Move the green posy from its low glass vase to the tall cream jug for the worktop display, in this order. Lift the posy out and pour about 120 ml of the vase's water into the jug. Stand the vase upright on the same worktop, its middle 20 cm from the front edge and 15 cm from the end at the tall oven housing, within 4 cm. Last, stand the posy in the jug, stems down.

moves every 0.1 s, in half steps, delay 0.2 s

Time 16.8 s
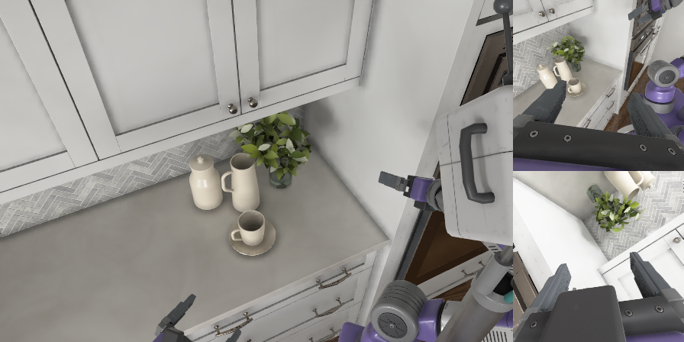C547 R580707430464552577410461484094e641716336 L473694338544536582580525446094e517679265

hold
R498506504496502502500
R495516512492504503500
R490530521483506507500
R484544529477510510500
R475552538473514514500
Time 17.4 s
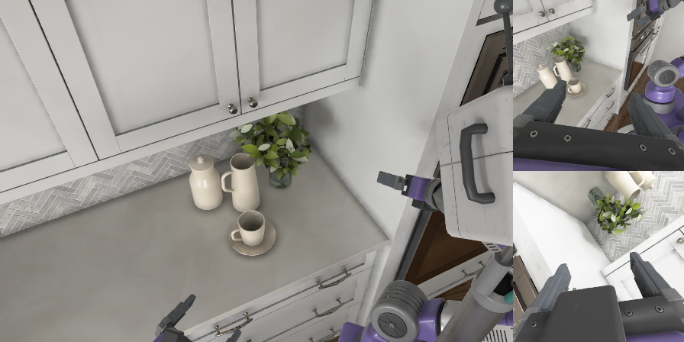C547 R579710433464556575410457489094e640713338 L473694338544536582580525446094e517679265

R464556545473516516497
R458556549475520518500
R456554551478522520500
R456550551482524521500
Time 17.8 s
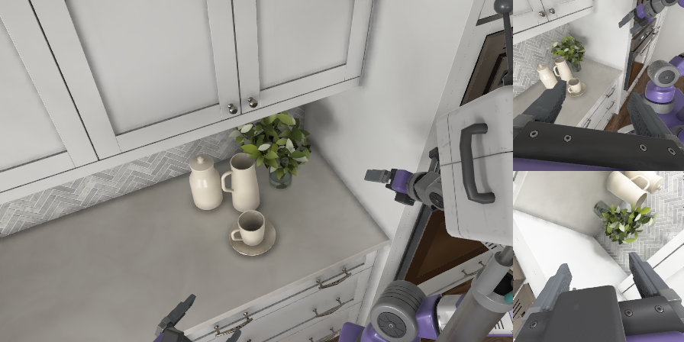C547 R571722442465566566416447509091e635702345 L473694338544536582580525446094e517679265

R456548551484526521500
R458546551486528523500
R460544551490528525497
R464542549492526525500
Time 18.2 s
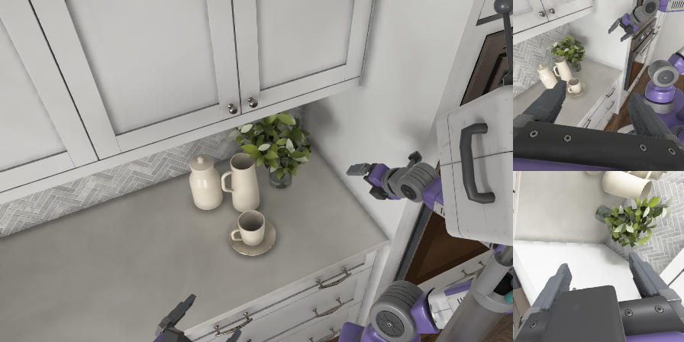C547 R562732453467569564429437531091e624689354 L473694338544536582580525446094e517679265

R468540550492526525496
R470538548494526528500
R470538548496526528500
R472538546496524528500
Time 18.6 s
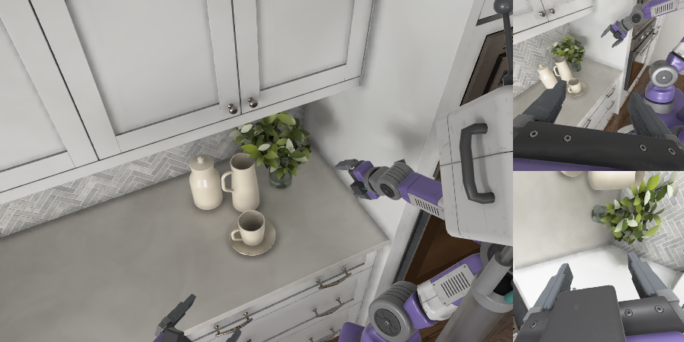C547 R555741463467567566450428548087e611680363 L473694338544536582580525446094e517679265

R474538546496524528500
R478538544498524530500
R481538543498522530497
R481538541498520530500
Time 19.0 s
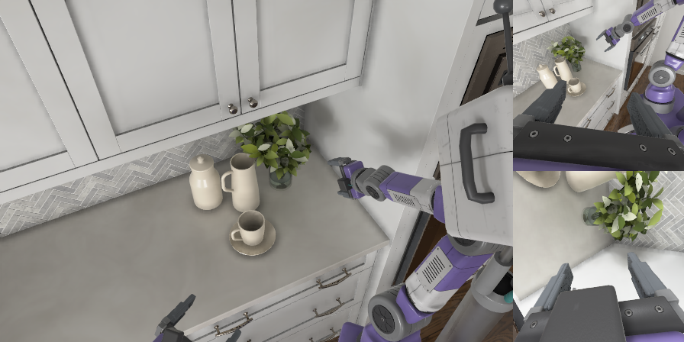C547 R549749473465562570476422557087e596675373 L473694338544536582580525446094e517679265

R483536541499520532500
R485536541499520534500
R485534537497518534500
R487534535497516534500
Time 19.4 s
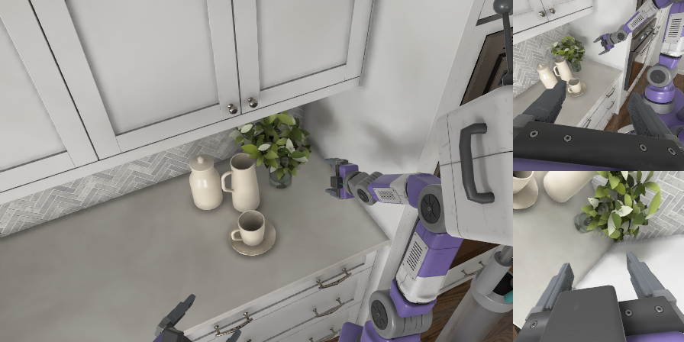C547 R545757482462555575503420560084e587675386 L473694338544536582580525446094e517679265

R487534533497514534500
R488534531497512534500
R488534529497510536500
R492532527495510536500
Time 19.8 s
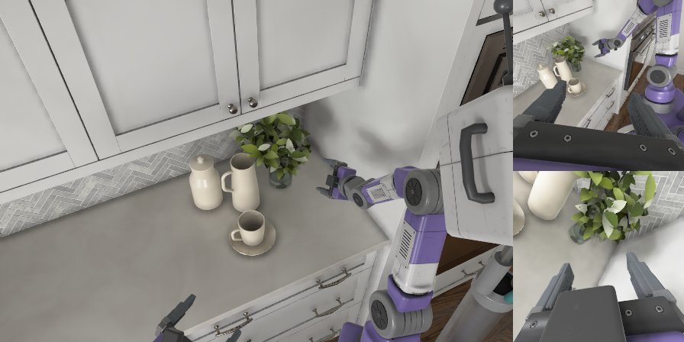C547 R542765489457547578530426561084e584679400 L473694338544536582580525446094e517679265

R492532525495508536497
R494530524495506536497
R494530520493506538500
R495528518493504538500
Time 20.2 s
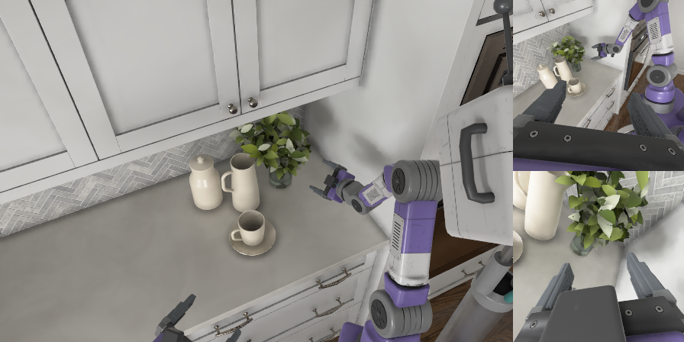C547 R540772495451537579552440561084e581686412 L473694338544536582580525446094e517679265

R495528516493502536500
R495528514493502536500
R495526512491500537500
R497526510489498537500
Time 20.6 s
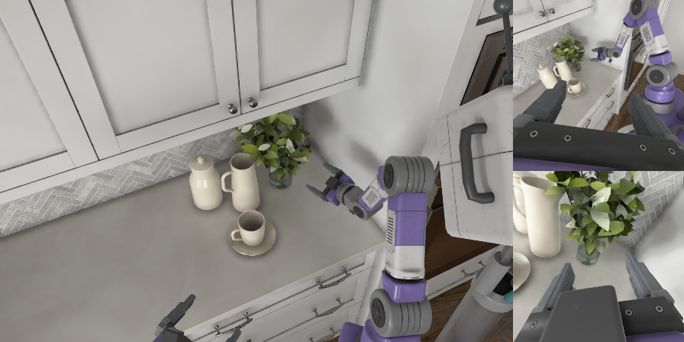C547 R539778498444527578567460562081e580694422 L473694338544536582580525446094e517679265

R499524508489498535500
R497524508489498535500
R498524506489496535500
R495528518492496529500
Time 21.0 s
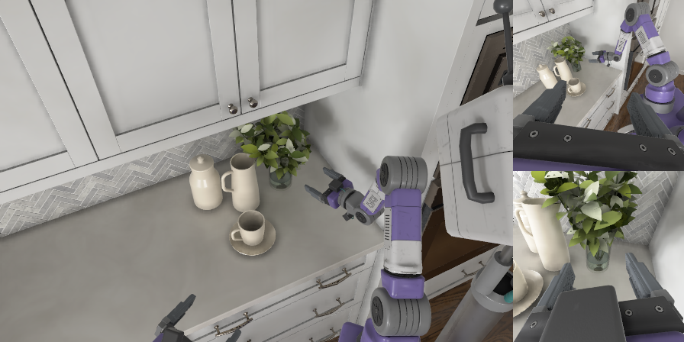C547 R538783500437517575574484566081e581703430 L473694338544536582580525446094e517679265

R487532537494498520500
R482532545497498512500
R483526541
R490516525
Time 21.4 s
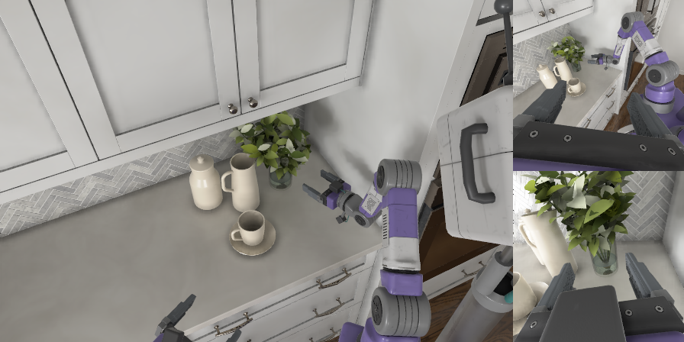C547 R536789507433510573574500568081e581714437 L473694338544536582580525446094e517679265

hold
hold
R500498500
hold
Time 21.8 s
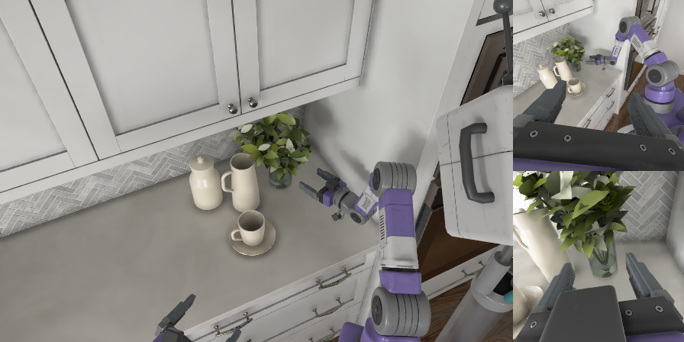C547 R535791510433510573573500568081e581717439 L473694338544536582580525446094e517679265

hold
R487502511
R472506520
R462510525
R462508527
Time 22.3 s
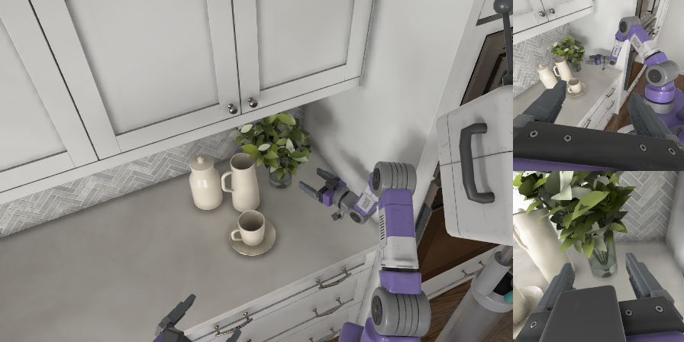C547 R533791512433510573573500568081e579718439 L473694338544536582580525446094e517679265

R466506527
R472506526
R476504524
R478504522
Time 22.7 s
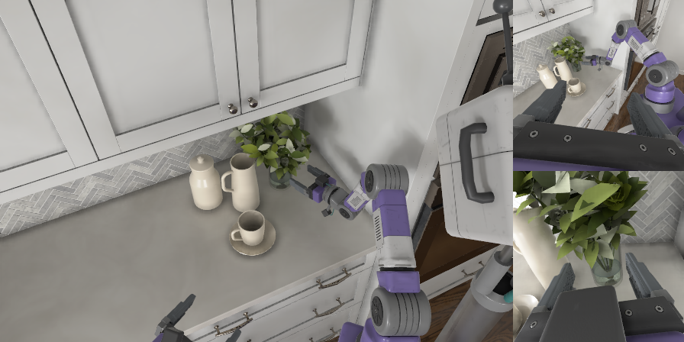C547 R525793517432510573573500568081e576722441 L473694338544536582580525446094e517679265

R480504523
R484504519
R491502511
hold
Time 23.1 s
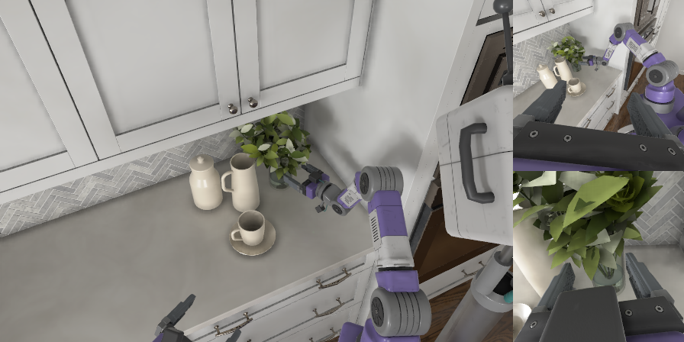C547 R521794522433510573574500568081e573725442 L473694338544536582580525446094e517679265

hold
R500500498498500498460
R500500500498500498460
R498498500500500500460
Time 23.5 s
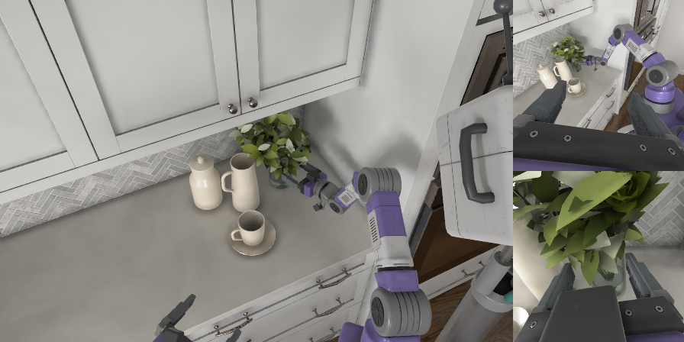C547 R520794523433510573574500568081e573725442 L473694338544536582580525446094e517679265

hold
R500500500500500500460
R502500500500500500460
R500500500500500500460
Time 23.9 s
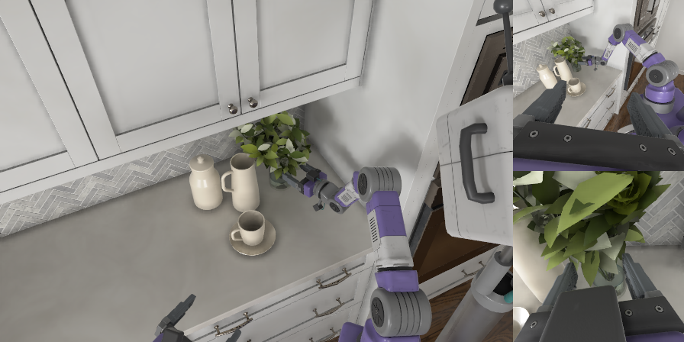C547 R520794523433511573574500568057e573725442 L473694338544536582580525446094e517679265

R500500500500500500490
R500500500500500500490
R500500500500500500490
hold
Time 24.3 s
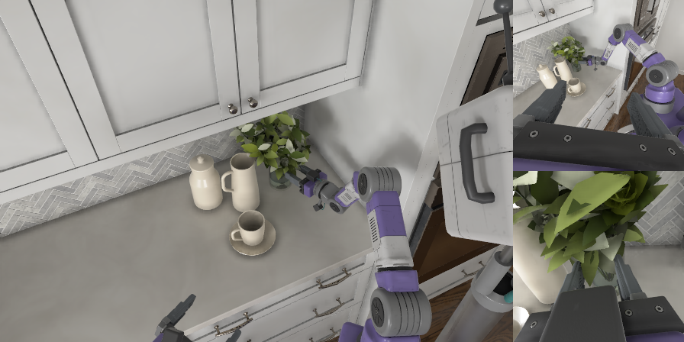C547 R520794523433511573574500568047e573725442 L473694338544536582580525446094e517679265

hold
hold
hold
R502486500500504504500
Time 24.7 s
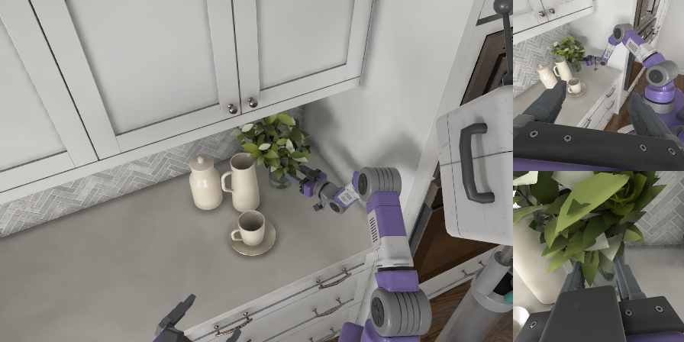C547 R520794523433511573574500568046e573725442 L473694338544536582580525446094e517679265

R502470500497508508500
R502460500497508508500
R502460498499508508500
R502460498499508508500
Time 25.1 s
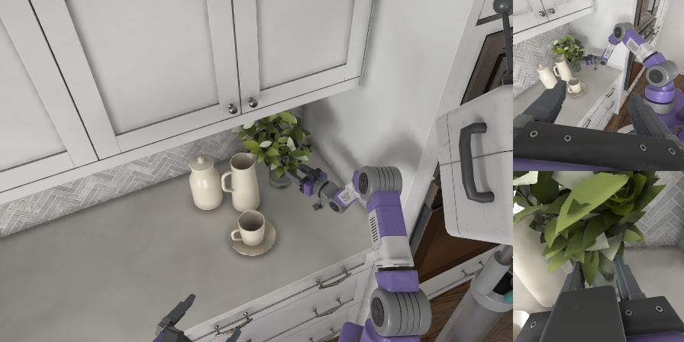C547 R520790523435510575576503565046e573721441 L473694338544536582580525446094e517679265

R504460498499508508500
R504458496500508506500
R504458494500508506500
R504458494500506504500
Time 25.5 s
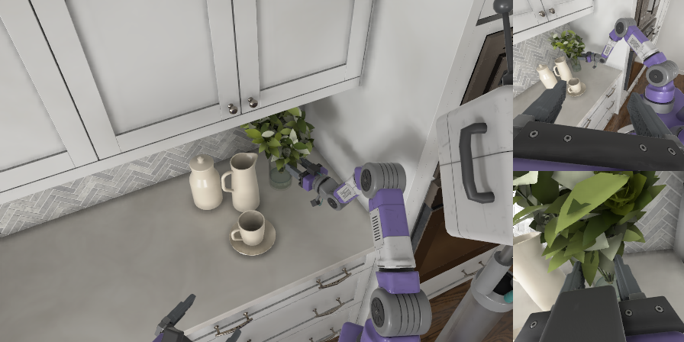C547 R521782523439507579579508560046e574714438 L473694338544536582580525446094e517679265

R505458492500504502500
R505460490500504498500
R507460489
R509462485498502496500
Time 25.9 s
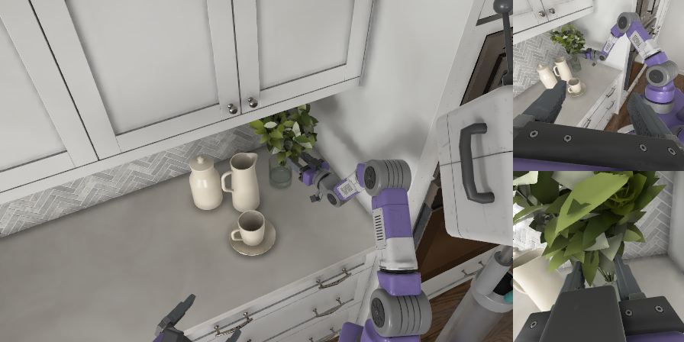C547 R522773521443507582582510557046e574707433 L473694338544536582580525446094e517679265

R511466483496502494500
R512468481497502492500
R514470477497500490500
R514472473495498488500
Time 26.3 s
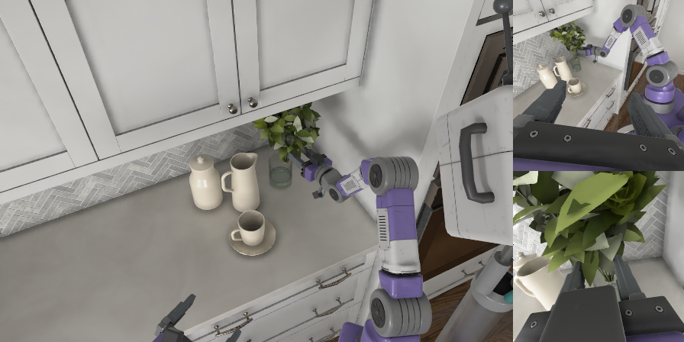C547 R524765518445511583583507555046e576699427 L473694338544536582580525446094e517679265

R516474469491498487500
R519476461489496487500
R520478453487494487500
R520484443483490489500
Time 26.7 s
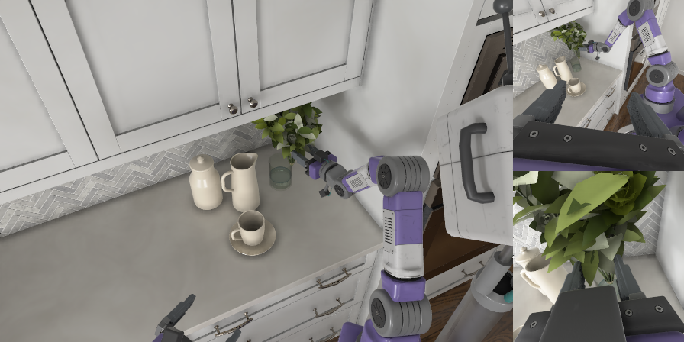C547 R527760512445520581583503556046e579690417 L473694338544536582580525446094e517679265

R519488437481488492500
R519494435480486494500
R513498433482486497500
R509502433484484499500
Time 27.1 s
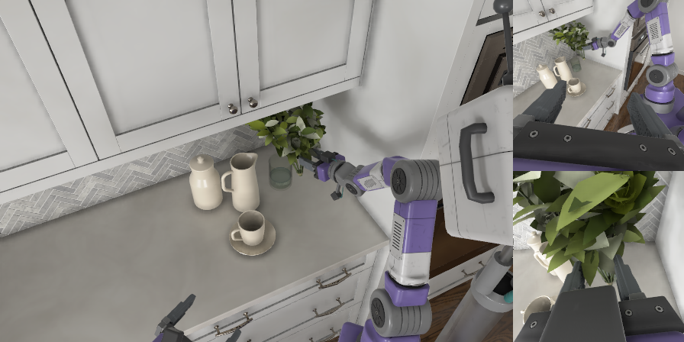C547 R532757499441535573579504561046e583682405 L473694338544536582580525446094e517679265

R503502432488480503500
R493502431490476503500
R485502431492474503500
R475502434496470502500
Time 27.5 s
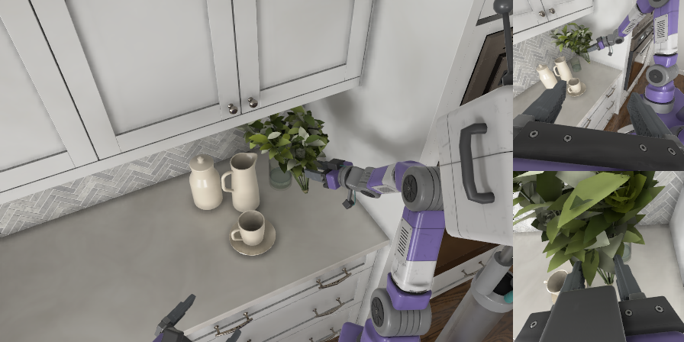C547 R534757485433542561570510571046e585678397 L473694338544536582580525446094e517679265

R465504435498468502500
R457506438496466500500
R449508438496464496500
R437512437496464494500
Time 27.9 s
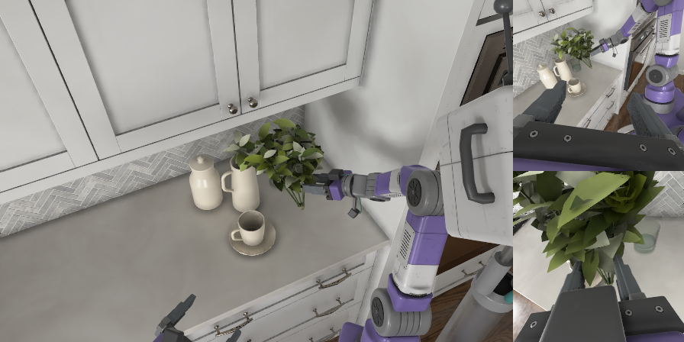C547 R528758470421544543553513584046e585677395 L473694338544536582580525446094e517679265

R427514436494464494500
R419518435491464491500
R413520437489466487500
R406522442487472485500
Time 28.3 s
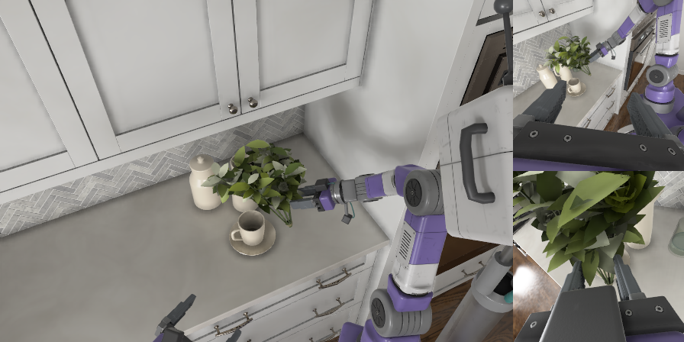C547 R514760457415550519530514594046e584678397 L473694338544536582580525446094e517679265

R404524448485478485500
R401526454483484485500
R401528458483488485500
R401528462483492483500
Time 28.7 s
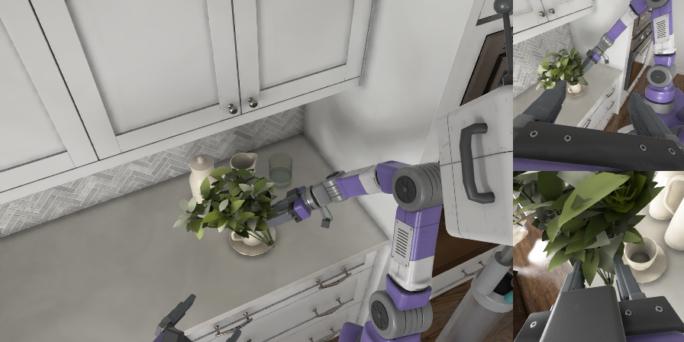C547 R494766444420560497513522597046e578682405 L473694338544536582580525446094e517679265

R400530466483498483500
R400532468483502483500
R402534472485506483500
R402538476487510481500
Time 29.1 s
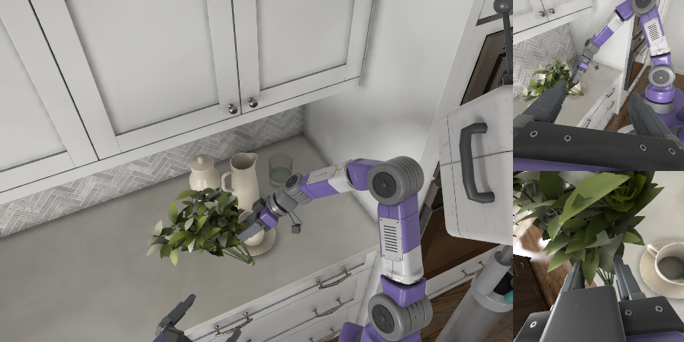C547 R473772436429569485512532594046e564688414 L473694338544536582580525446094e517679265

R403542478489512483500e391532487
R409544481491514485500e388532471
R419544484495514486500e393534459
R435540489497512488500e411534461
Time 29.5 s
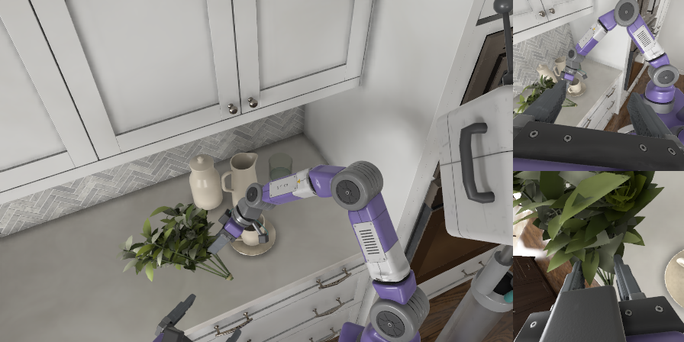C547 R452781431439577483523538590046e541695412 L473694338544536582580525446094e517679265

R448534492497510492500e430532468
R460530497498508494500e444530474
R464526497498506494500e452530474
R468524496498506494500e458530479
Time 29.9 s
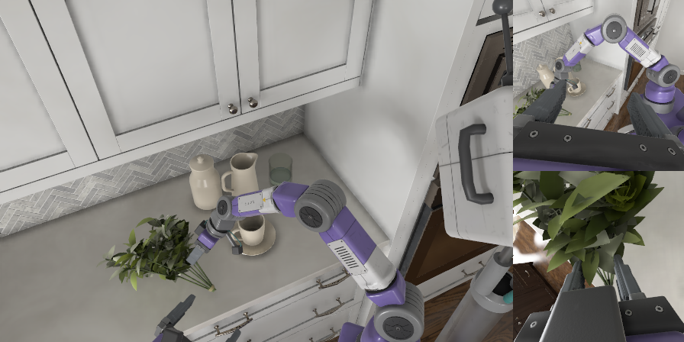C547 R438790428445582486534538586046e524702404 L473694338544536582580525446094e517679265

R472524496498506496500e463528481
R476524496498506496500e465528481
R478520496498506496500
R486512499
